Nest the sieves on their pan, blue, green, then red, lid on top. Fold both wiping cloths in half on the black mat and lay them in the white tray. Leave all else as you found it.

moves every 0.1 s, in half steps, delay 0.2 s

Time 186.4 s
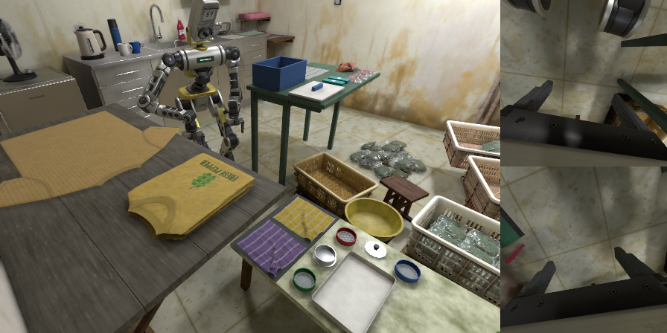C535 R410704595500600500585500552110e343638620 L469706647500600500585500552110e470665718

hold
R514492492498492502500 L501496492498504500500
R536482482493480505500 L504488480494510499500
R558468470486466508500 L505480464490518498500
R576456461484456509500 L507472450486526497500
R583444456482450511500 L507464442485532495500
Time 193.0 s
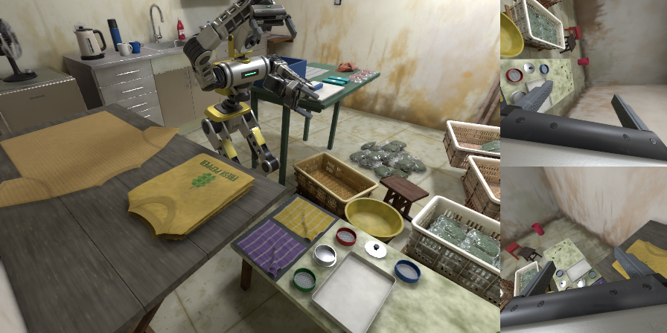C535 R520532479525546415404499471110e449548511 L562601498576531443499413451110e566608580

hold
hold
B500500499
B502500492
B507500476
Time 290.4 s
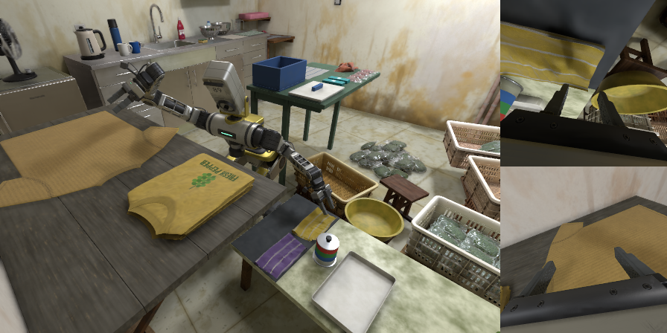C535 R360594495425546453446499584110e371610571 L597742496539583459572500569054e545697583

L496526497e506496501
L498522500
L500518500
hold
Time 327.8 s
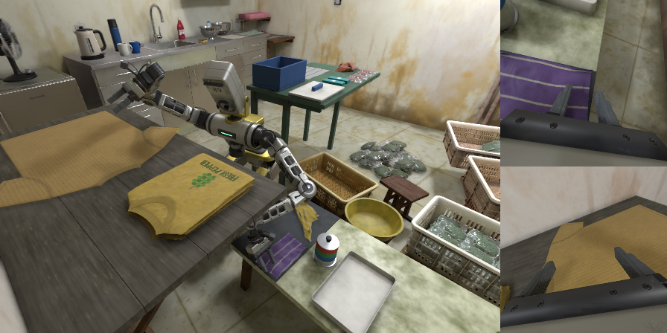C535 R360594495425546453446499584110e371610571 L515747418539583459428500431043e556688473

hold
L500506500500500500492
L502506502
L503506505500500500490
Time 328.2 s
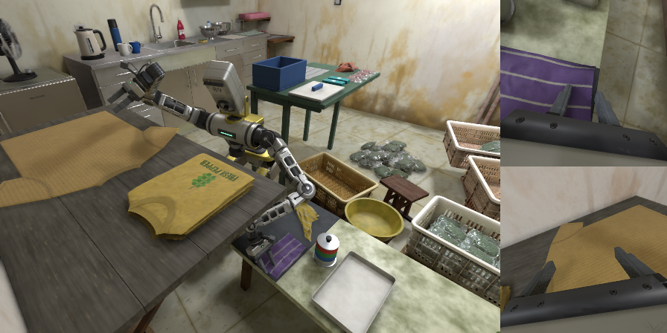C535 R360594495425546453446499584110e371610571 L515750418539583459428500431043e556689474

L507506507
L507506507500500502492
L508506510
L507506507502500500492
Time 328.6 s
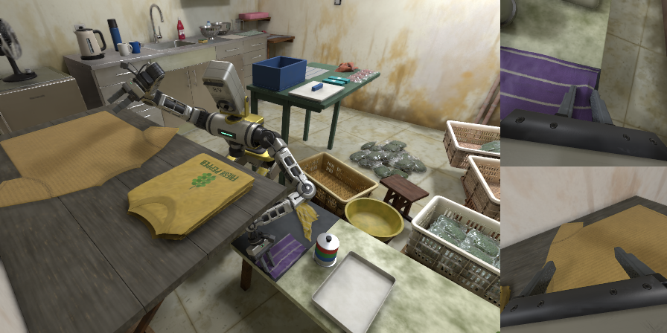C535 R360594495425546453446499584110e371610571 L516750419539582459428500431028e556689474

L508506510
L509506508502500500494
L508506510502500500494
L508506510
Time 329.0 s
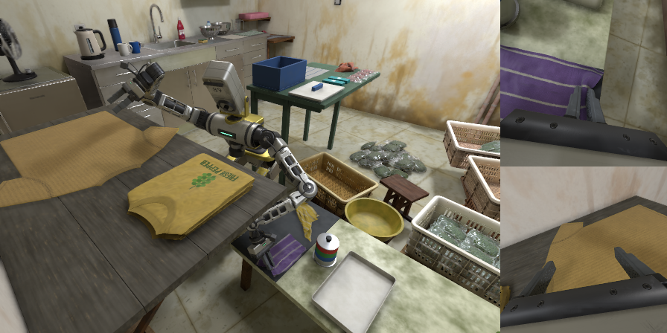C535 R360594495425546453446499584110e371610571 L517750420539582459428499431012e558688475

hold
hold
hold
L498496498500500502500
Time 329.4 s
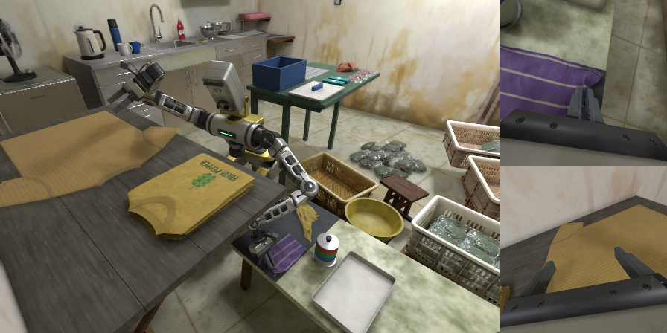C535 R360594495425546453446499584110e371610571 L518750420538582458428499431008e559688475

L492488486497500508500
L485486473494500511500
L480490466492500511500
L480494464492500511500
L480496464492500513500
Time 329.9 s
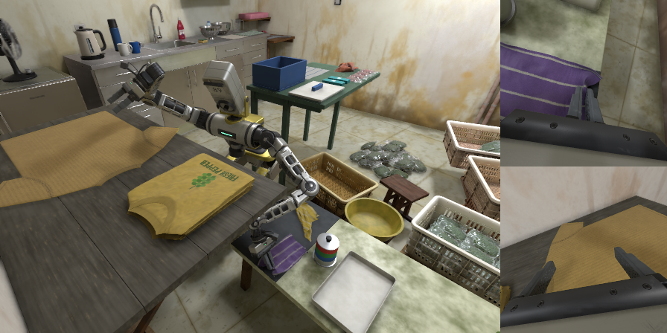C535 R360594495425546453446499584110e371610571 L517748419535583457428494431008e560687475

L483498462492502513500
L485500463492502511500
L489502461492500511500
L489504461492500513500
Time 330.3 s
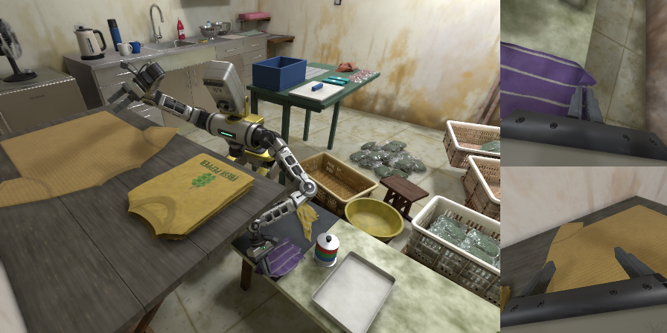C535 R360594495425546453446499584110e371610571 L512747410527583451429483432007e558688474

L492504464492500511500
L493502470494502509500
L495502483497502506500
L499500494
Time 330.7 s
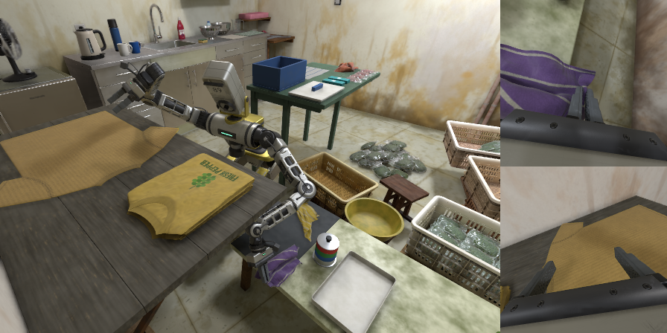C535 R360594495425546453446499584110e371610571 L510748401520582446430473433007e556689473

L500500500
hold
hold
hold
hold
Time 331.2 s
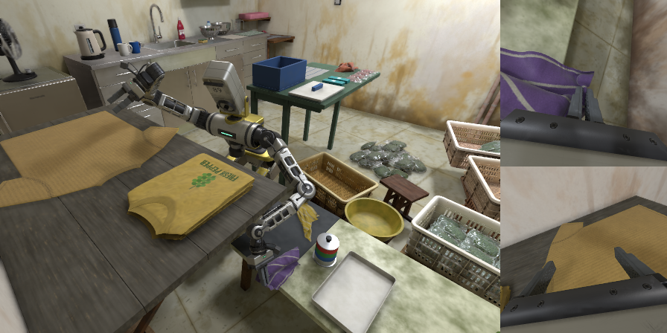C535 R360594495425546453446499584110e371610571 L509748399517582445431470434007e555689473

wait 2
L498502498
L495502495
L493500493
L495500493
hold
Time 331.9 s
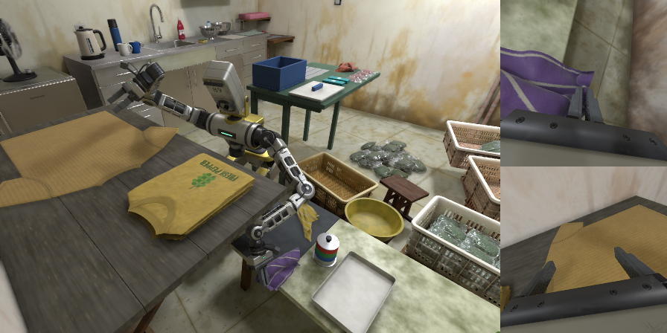C535 R360594495425546453446499584110e371610571 L509748399517582445431470434007e555689473

hold
L498498500
hold
hold
L498500498
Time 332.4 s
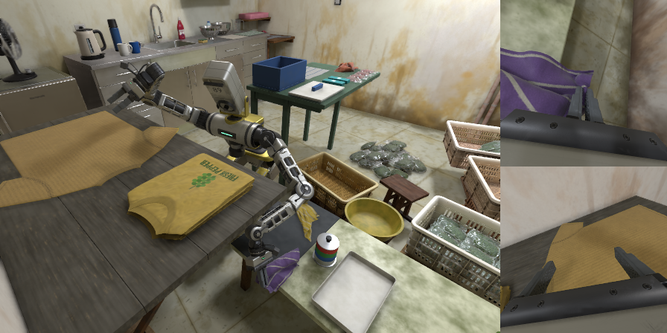C535 R360594495425546453446499584110e371610571 L508748398518582445431471434007e554690473

L495500495
L493500493
L495502493
hold
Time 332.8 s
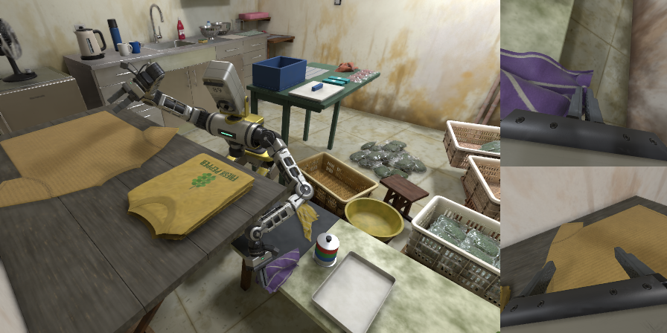C535 R360594495425546453446499584110e371610571 L507748397517582445431470434007e553690472

L498500500
hold
hold
L498500498
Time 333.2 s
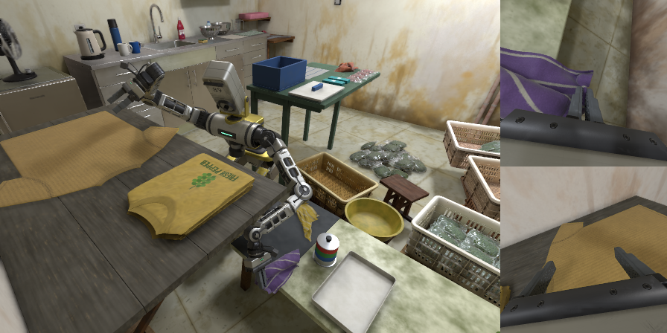C535 R360594495425546453446499584110e371610571 L507748396518582445431471434007e552690472

L495500493
L493500493
L495500493
L496500497
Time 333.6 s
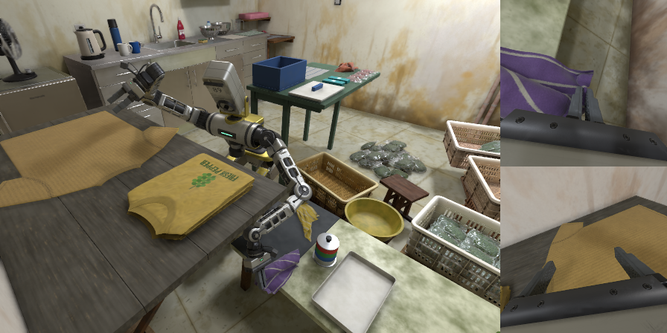C535 R360594495425546453446499584110e371610571 L506748396518582445431470434007e551691472

L498500500
hold
hold
L498500498
